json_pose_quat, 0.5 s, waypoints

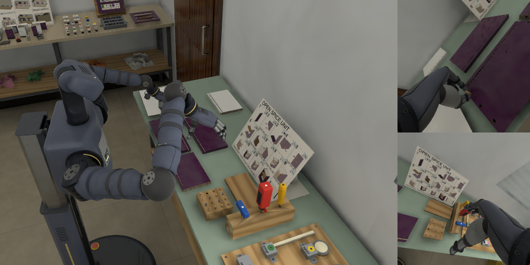R 498 -104 1267, 0 0 -100, 100 0 0, 96, tips 15 -12 123, 21 106 124, 4 106 125, -13 107 122, -28 104 102. L 393 547 907, 0 0 -100, -99 13 0, 0, tips 15 -35 124, 16 -56 125, 6 -44 73, -10 -40 65, -22 -39 58. Base. Camera 321 -1093 2086, 12 77 -63, 99 -15 1
{"right": {"position": [0.498, -0.104, 1.267], "rotation": [0.000, 0.707, 0.707, 0.000], "gripper": 0.096, "thumb": [0.015, -0.012, 0.123], "index": [0.021, 0.106, 0.124], "middle": [0.004, 0.106, 0.125], "ring": [-0.013, 0.107, 0.122], "little": [-0.028, 0.104, 0.102]}, "left": {"position": [0.393, 0.547, 0.907], "rotation": [0.000, -0.658, 0.753, 0.000], "gripper": 0.000, "thumb": [0.015, -0.035, 0.124], "index": [0.016, -0.056, 0.125], "middle": [0.006, -0.044, 0.073], "ring": [-0.010, -0.040, 0.065], "little": [-0.022, -0.039, 0.058]}, "base": [0.000, 0.000, 0.000]}

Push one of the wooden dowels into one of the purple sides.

{"right": {"position": [0.498, -0.104, 1.266]}, "left": {"position": [0.392, 0.547, 0.909], "thumb": [0.015, -0.036, 0.125], "index": [0.016, -0.053, 0.125], "little": [-0.021, -0.039, 0.059]}}
